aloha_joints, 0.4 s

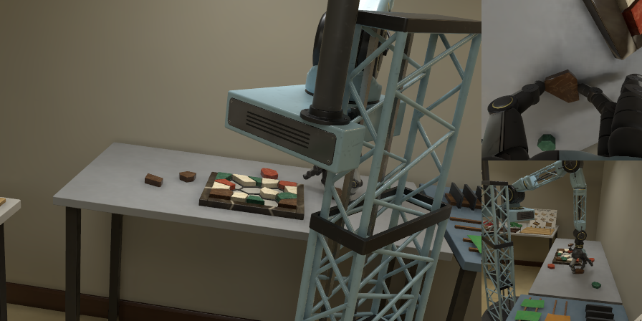R joints 62 60 4 116 -31 3 -27, 344 -454 29, 4 -1 -100, 100 -4 4, 61, tips 0 -43 176, 30 118 163, 0 41 178, -30 122 159. Torso joints 733. Base. Camera -647 968 681, 68 -66 -33, -67 -74 11
[1.082, 1.052, 0.061, 2.025, -0.545, 0.045, -0.471, 0.40, 0.000, -0.043, 0.176, 0.030, 0.118, 0.163, 0.000, 0.041, 0.178, -0.030, 0.122, 0.159, 0.733, 0.000, 0.000, 0.000]

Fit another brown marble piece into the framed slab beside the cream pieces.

[1.099, 1.000, 0.081, 2.054, -0.545, 0.073, -0.476, 0.30, 0.000, -0.034, 0.174, 0.030, 0.109, 0.169, 0.000, 0.028, 0.175, -0.030, 0.109, 0.168, 0.733, 0.000, 0.000, 0.000]
